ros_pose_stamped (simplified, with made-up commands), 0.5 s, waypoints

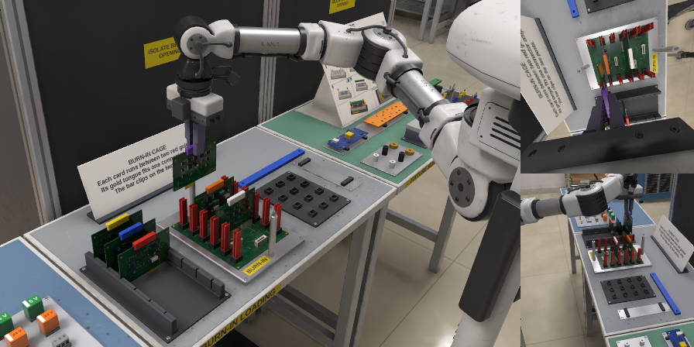R 720 258 220, 1 0 -100, -96 -27 -1, 8. Base. Camera -121 686 737, 70 -49 -52, -55 -83 5
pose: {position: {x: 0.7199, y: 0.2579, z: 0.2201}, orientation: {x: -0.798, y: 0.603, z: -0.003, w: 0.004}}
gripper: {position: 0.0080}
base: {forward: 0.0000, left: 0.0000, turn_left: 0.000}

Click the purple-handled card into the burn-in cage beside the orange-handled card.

pose: {position: {x: 0.7552, y: 0.2175, z: 0.1824}, orientation: {x: -0.798, y: 0.603, z: 0.000, w: 0.000}}
gripper: {position: 0.0000}
base: {forward: 0.0007, left: -0.0003, turn_left: 0.000}
